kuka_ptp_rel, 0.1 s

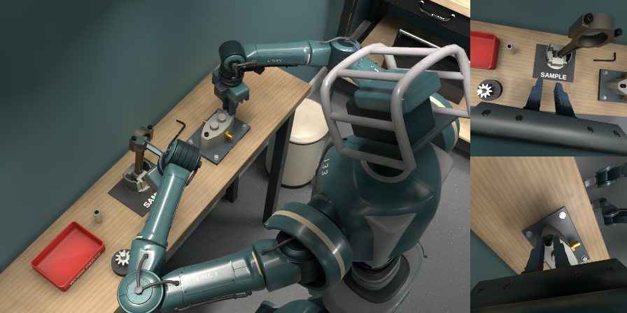R joints 77 24 -76 79 -103 96 154, 531 -108 80, 0 0 -100, -98 19 0, 18. L joints 77 60 -71 125 -116 87 63, 466 233 157, 47 1 -88, 1 -100 0, 22. Torso joints 426. Base. Camera -155 707 1320, 37 -46 -81, -74 -67 4

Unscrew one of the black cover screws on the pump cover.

R: PTP_REL {A1 0.40, A2 -0.01, A3 -0.68, A4 -0.05, A5 0.50, A6 -0.45, A7 -12.35}
R: GRIP(0.0)
